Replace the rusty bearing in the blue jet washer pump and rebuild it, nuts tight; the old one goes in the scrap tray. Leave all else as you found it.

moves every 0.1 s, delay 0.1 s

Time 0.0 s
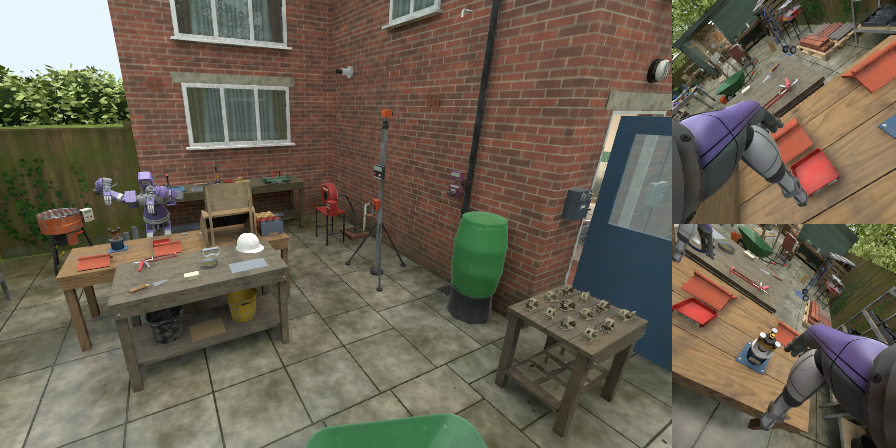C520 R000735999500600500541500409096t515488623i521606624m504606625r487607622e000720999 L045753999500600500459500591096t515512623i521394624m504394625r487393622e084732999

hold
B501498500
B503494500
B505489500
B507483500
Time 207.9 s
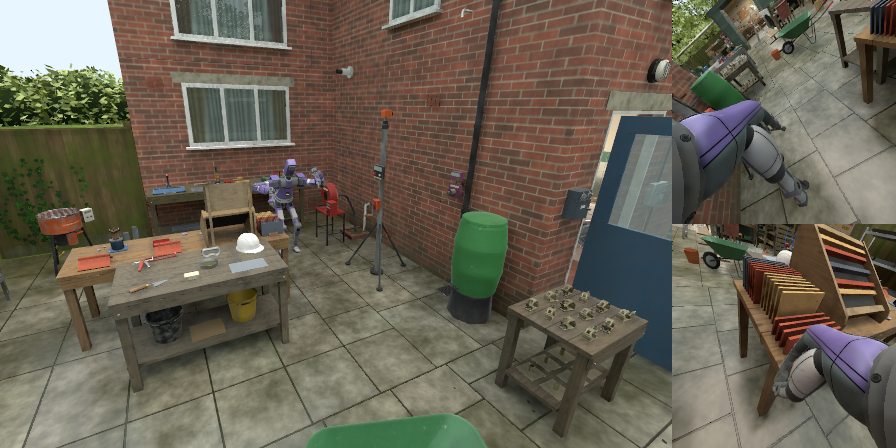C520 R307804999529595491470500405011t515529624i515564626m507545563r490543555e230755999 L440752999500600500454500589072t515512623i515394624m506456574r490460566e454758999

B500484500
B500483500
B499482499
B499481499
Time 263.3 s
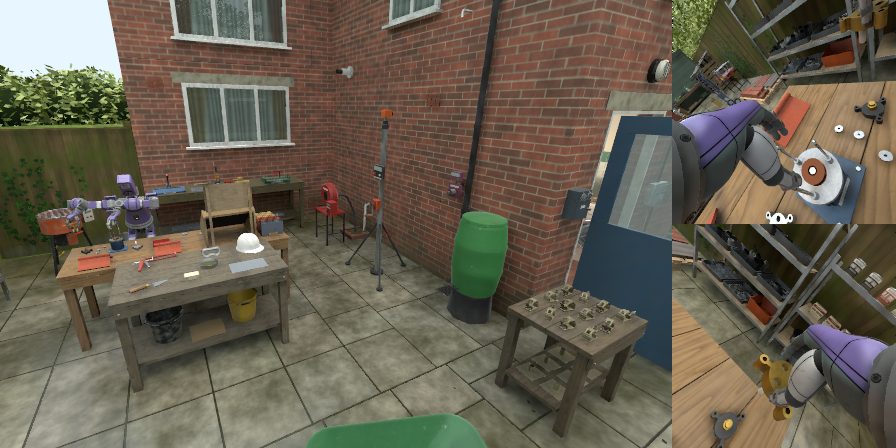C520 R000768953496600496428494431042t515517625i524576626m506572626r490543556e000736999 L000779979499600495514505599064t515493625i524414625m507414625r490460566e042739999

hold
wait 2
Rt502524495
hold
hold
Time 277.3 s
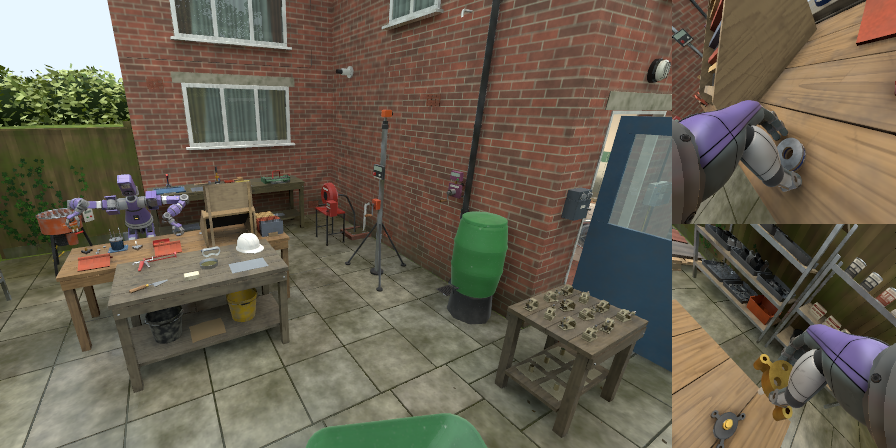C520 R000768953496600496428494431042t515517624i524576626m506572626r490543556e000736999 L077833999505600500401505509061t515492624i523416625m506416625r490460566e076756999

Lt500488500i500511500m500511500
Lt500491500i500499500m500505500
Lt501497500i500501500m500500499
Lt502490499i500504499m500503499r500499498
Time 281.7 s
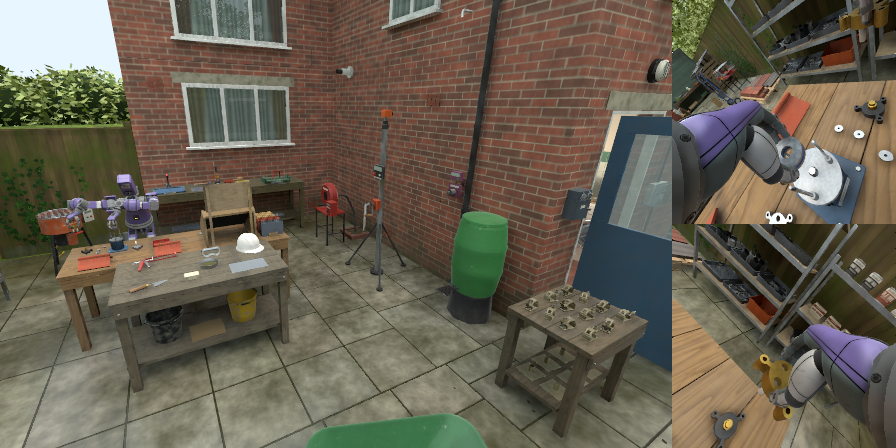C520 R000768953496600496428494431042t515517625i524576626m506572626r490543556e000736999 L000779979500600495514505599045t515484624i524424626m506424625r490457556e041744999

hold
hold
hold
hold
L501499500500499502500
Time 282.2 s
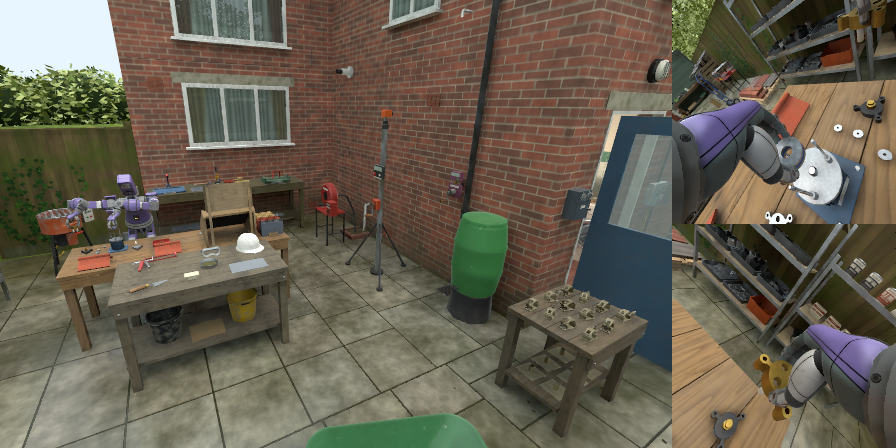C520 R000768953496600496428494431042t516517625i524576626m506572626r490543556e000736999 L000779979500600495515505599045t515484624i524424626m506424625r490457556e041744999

L502501500500499503500
L502509501
L501518501
L500525500
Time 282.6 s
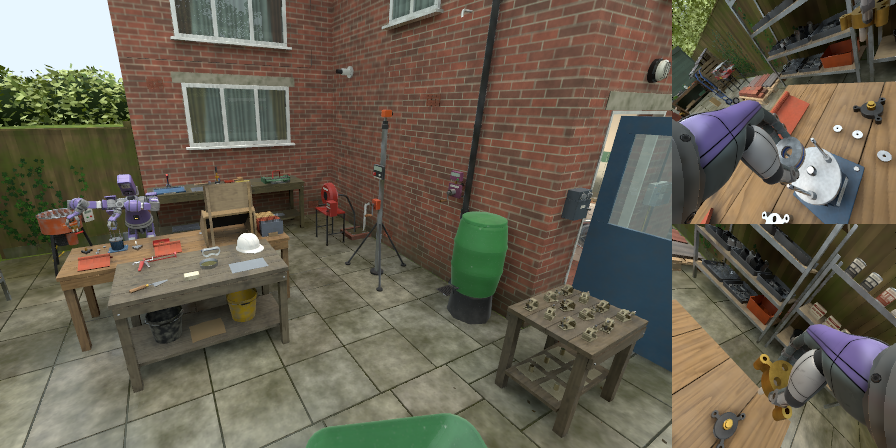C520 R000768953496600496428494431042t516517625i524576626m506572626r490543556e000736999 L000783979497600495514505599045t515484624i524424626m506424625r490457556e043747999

L500530500
L500532501
L500530501
L500523500e501512501
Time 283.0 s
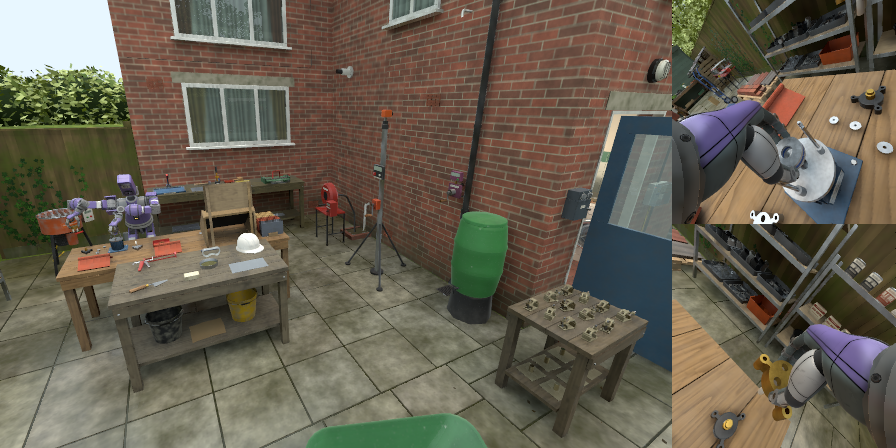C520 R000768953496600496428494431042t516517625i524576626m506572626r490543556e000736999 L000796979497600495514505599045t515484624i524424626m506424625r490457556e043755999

L500517500e501508501
L500513501e501506501
L501511501e501505501
L501509501
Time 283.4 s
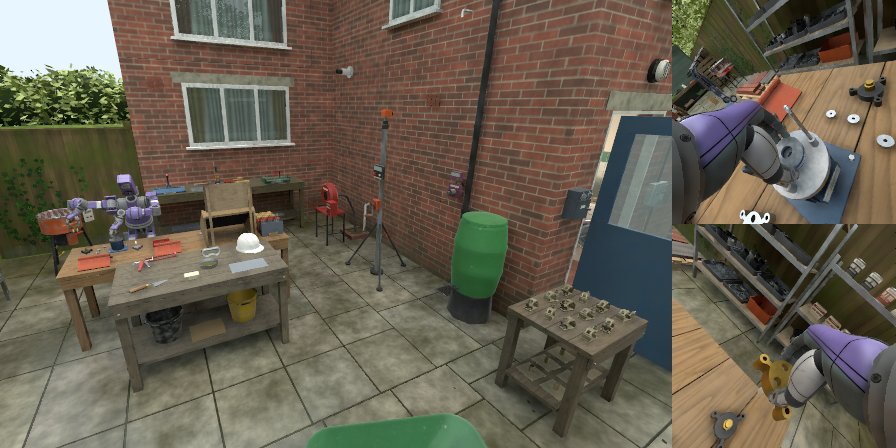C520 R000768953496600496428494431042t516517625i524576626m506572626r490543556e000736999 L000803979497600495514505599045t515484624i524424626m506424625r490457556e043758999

L500508500
L500505500
hold
hold
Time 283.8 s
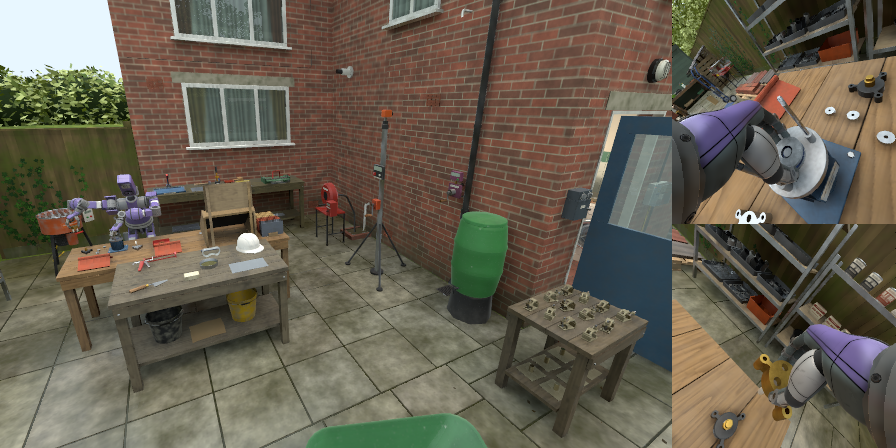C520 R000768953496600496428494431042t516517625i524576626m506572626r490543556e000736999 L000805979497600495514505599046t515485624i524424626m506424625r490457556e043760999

hold
L500500501t500492499i499505499m500504499
Lt499500500i500501500m500501500
Lt500501500i500499500m500499500
L500498500t500501500i500498500m500498500
L500490500t500501500i500497500m500498500
L500479500t500502500i500497500m500497500
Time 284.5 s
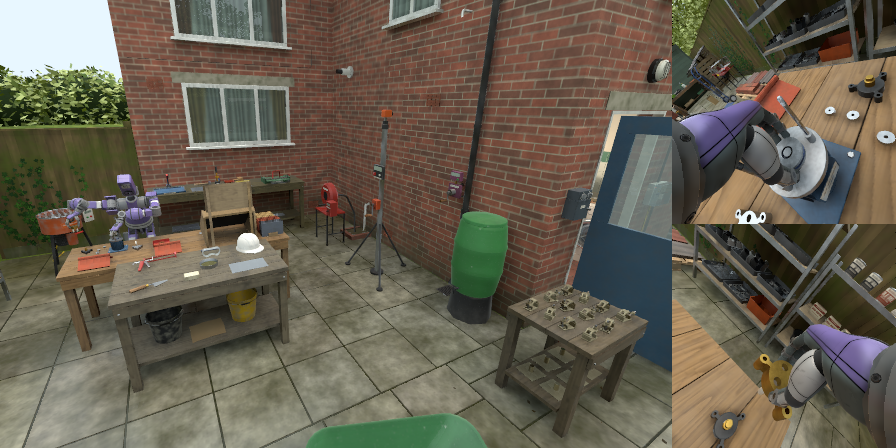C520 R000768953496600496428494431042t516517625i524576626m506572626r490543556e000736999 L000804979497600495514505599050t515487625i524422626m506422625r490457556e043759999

L500466501t500508500i500492500m500492500r500501504
L500456501t500506500r500502506e500474499
L500450500r500503507e498470499
L504451500t500501500i500498500m500497500r500501505e501473502
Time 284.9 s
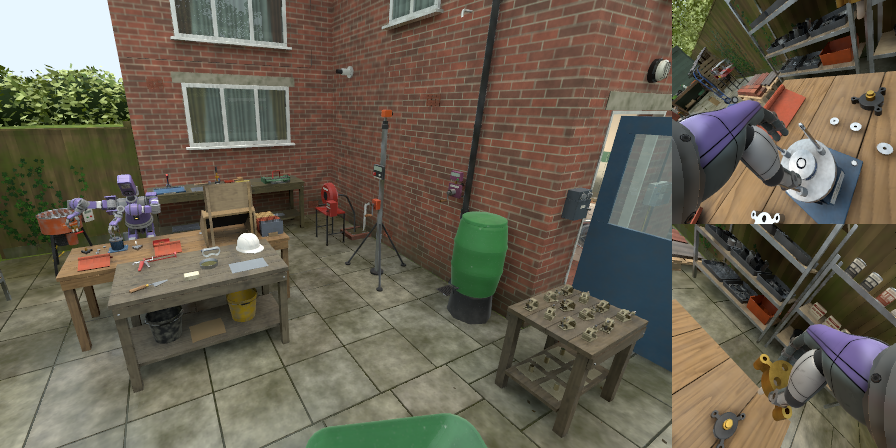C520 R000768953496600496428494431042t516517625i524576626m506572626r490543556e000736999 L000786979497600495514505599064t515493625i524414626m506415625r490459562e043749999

L521468503t500502500i500497500m500497500r500500504e512484509
Rt500524495 L539486504499500500500e526495518
L547503504
L545516505
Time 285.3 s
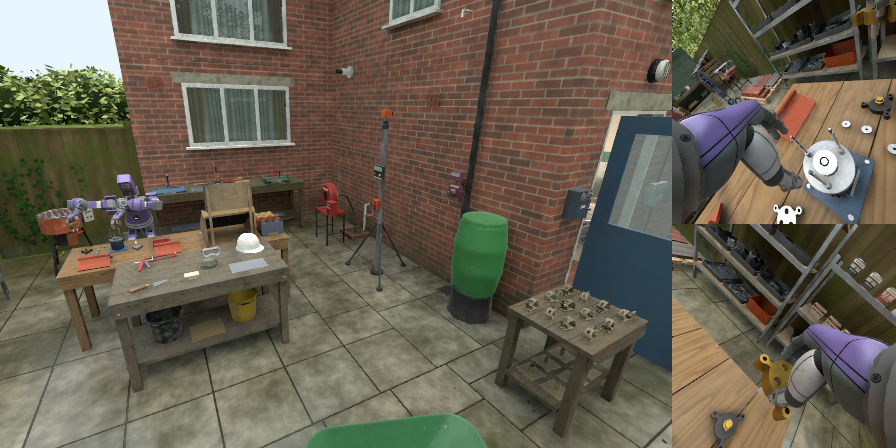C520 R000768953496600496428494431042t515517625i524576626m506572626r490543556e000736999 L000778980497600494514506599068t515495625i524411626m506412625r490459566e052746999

L537529504500501499500
L531538503
L528542502
L529544503499500499500e516522520
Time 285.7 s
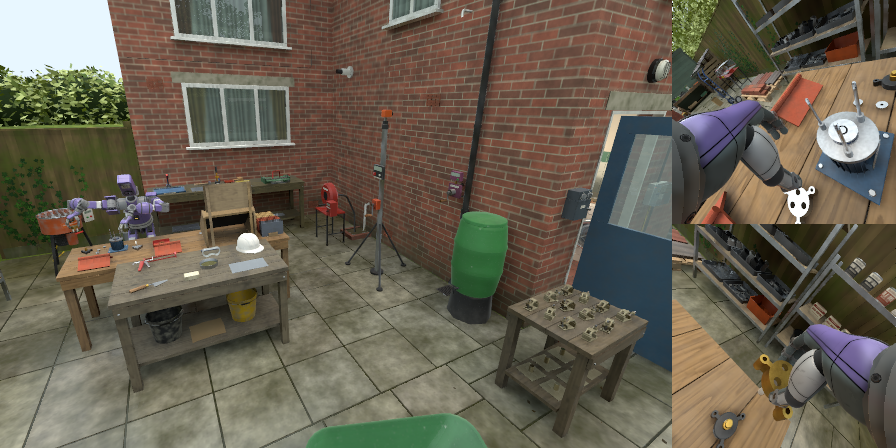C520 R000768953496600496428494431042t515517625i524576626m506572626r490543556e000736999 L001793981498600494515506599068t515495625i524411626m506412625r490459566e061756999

L528542503e514520520
L528543503e512519519
L526540503
L522536502
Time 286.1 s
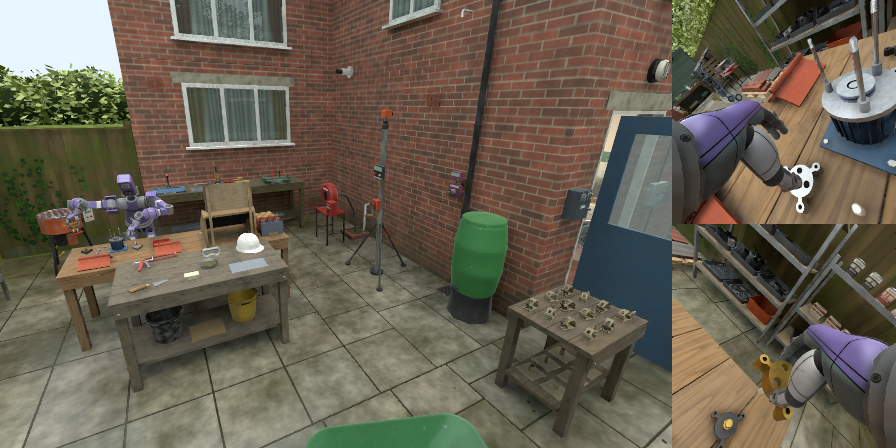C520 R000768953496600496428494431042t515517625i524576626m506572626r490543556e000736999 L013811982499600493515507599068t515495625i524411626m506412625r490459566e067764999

L514527502
L507519501
L503510500
hold
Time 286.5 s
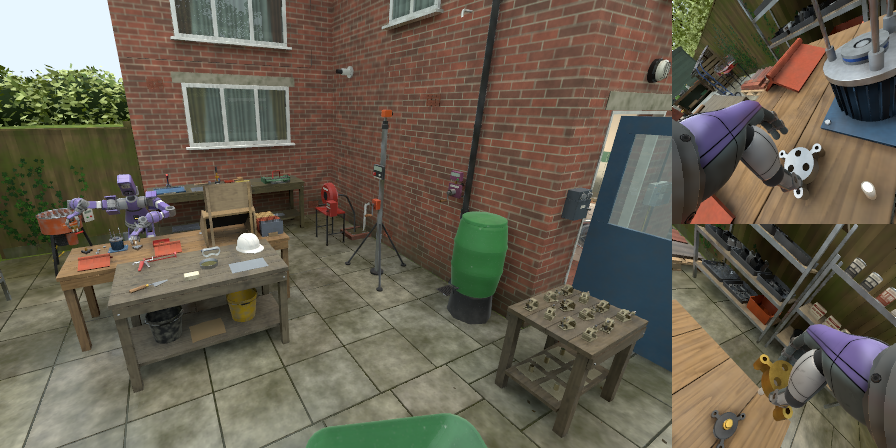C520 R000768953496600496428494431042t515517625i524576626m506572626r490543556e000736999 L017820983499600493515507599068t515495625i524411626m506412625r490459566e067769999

hold
hold
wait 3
L500506500500498500500
L499514500500496500500
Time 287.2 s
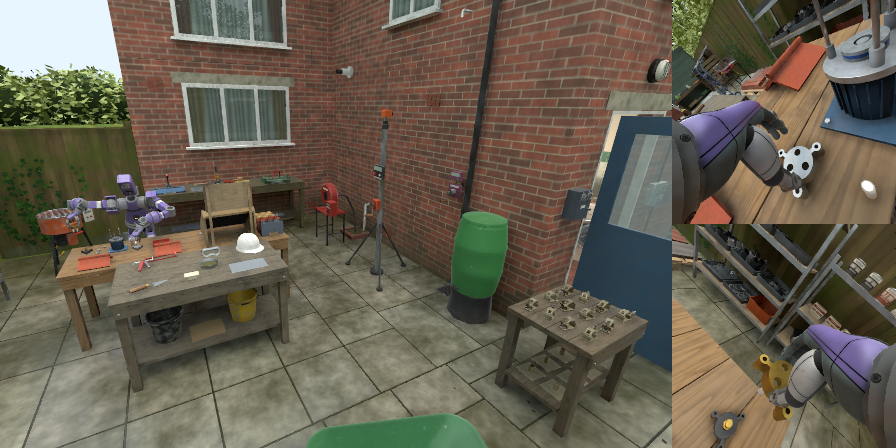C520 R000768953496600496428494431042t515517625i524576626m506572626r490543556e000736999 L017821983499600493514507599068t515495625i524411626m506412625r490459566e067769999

L499520500
L500521500
L500518500
L500514501t500498500i500501500m500503500
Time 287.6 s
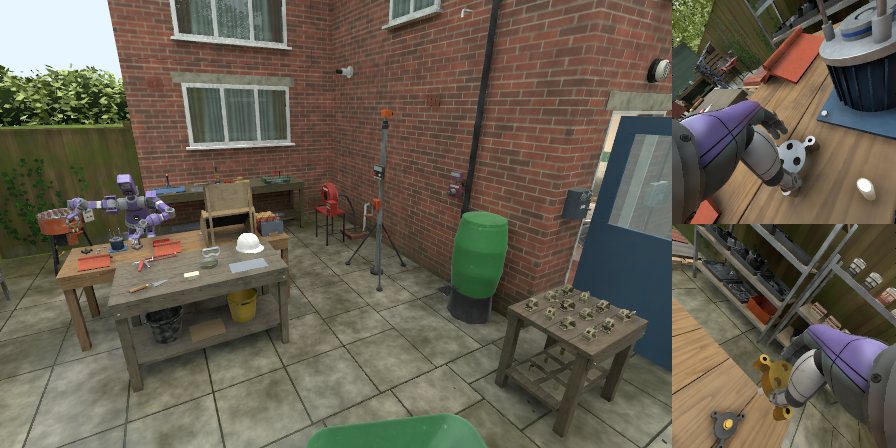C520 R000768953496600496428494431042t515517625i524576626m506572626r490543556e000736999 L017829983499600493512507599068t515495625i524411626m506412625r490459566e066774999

L500507501499499500500t500492500i500507500m500508500e500501500
Lt500489500i500510500m500512500
Lt500489500i500510500m500512500
Lt500490500i500511500m500512500
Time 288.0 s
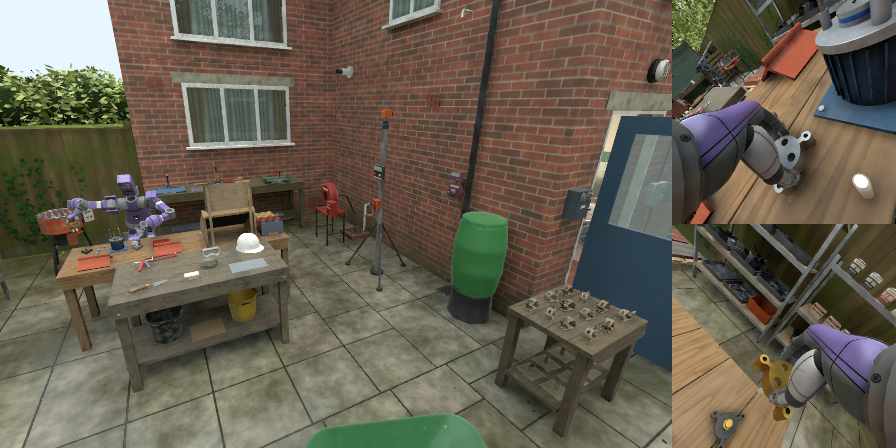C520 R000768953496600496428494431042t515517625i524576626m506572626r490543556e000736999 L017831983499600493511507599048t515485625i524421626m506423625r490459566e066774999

Lt500495500i500511500m500502500
Lt501494499i499503499m500503499
L500500500t501484497i499505498m500506497r500500497
Lt502476495i498508498m500510497
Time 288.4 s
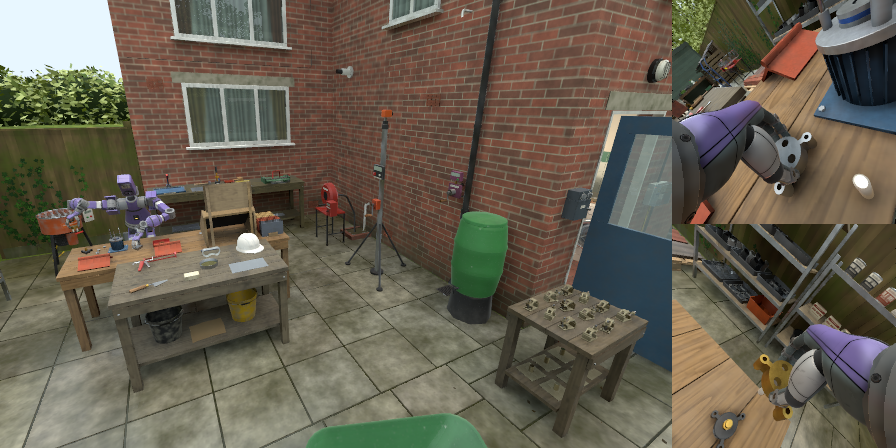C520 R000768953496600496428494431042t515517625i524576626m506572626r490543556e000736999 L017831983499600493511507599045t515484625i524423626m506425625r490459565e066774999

Lt502478495i499510498r500500497
Lt502476495i499513498m499513497r500500497
Li499514498
Lr500500497
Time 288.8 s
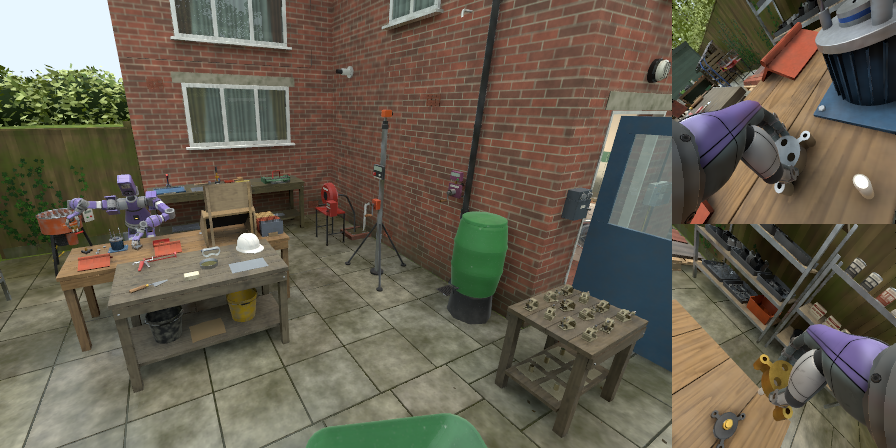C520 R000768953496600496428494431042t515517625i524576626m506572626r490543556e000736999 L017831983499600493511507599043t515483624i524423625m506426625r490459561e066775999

L501499500r500499497
hold
Rt502524495 Lm500511497r500499497
L500499500
